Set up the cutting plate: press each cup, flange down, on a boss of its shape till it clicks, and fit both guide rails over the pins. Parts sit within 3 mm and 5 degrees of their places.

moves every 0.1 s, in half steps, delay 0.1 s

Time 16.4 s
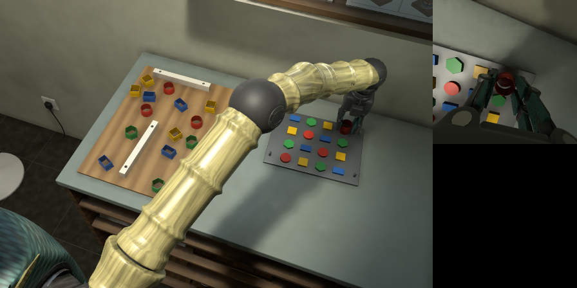C555 R611755452500600500596500471038e522652384

R499508498
R497510499
R498516501
R498520501
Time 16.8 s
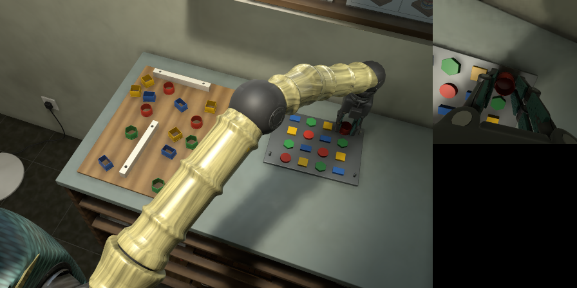C555 R611758452500600500596500471038e522653384

R497526499
R497534499
hold
R498532501
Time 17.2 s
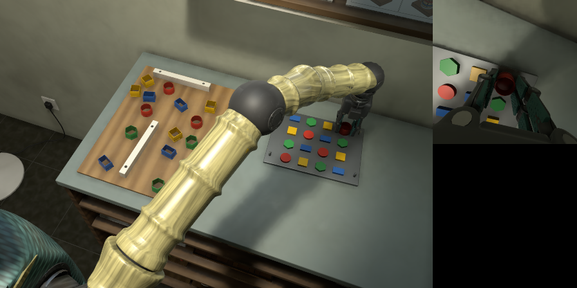C555 R611758452501600501596499472038e523654384

R498512501
R498496501
R497492499
hold
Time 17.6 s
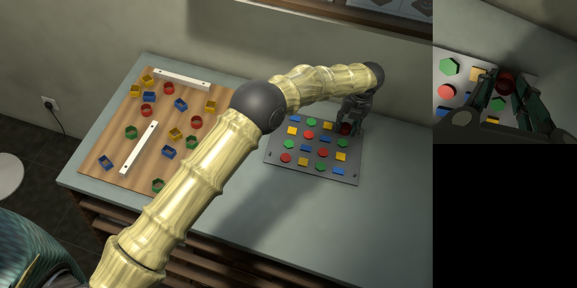C555 R611758452501600500596499472038e522653384

hold
R498492501501500502510
R498492501501500502509
R497494499
hold
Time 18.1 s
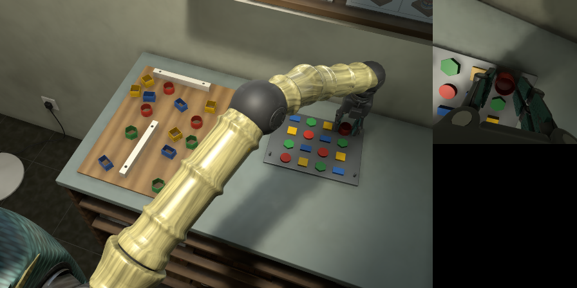C555 R611757452500600500596500472047e523653384

R500498500
R498490501
R497480499
R497470499
